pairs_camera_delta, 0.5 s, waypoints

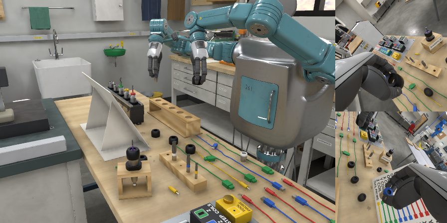R -53 -165 1186, 0 94 34, -26 33 -91, 17, tips 16 32 123, 24 64 125, 6 64 124. L 111 -122 1000, 0 94 34, -17 -33 93, 32, tips 15 -23 124, 24 -70 125, 6 -71 125. Base. Camera 521, 0 -94 -34

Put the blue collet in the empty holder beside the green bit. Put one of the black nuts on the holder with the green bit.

R: position x=+0 y=+0 z=+0 rotation rx=-0.1 ry=-0.1 rz=-0.1 grip=-14 thumb thumb_x=+1 thumb_y=+21 thumb_z=-8 index index_x=-2 index_y=-12 index_z=-4 middle middle_x=+0 middle_y=-10 middle_z=-4 | L: position x=+0 y=-1 z=+0 rotation rx=+0.0 ry=+0.1 rz=+0.1 grip=-15 thumb thumb_x=+3 thumb_y=-23 thumb_z=-6 index index_x=-2 index_y=+12 index_z=-3 middle middle_x=+0 middle_y=+12 middle_z=-4 | base forward=+2 left=-36 turn_left=+0.0
